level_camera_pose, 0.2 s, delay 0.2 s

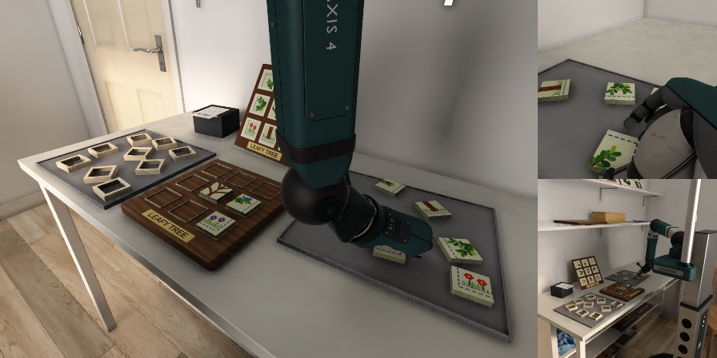R 213 322 356, 24 78 58, 92 0 -39, 37, tips 15 11 125, 15 82 126, 6 44 74. Camera 351, 1 50 87, 100 -2 0
R553580339524578558592500461037t500500500i500500500m500500500

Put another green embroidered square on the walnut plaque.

R553583339524578558592500461029t500505500i500492500
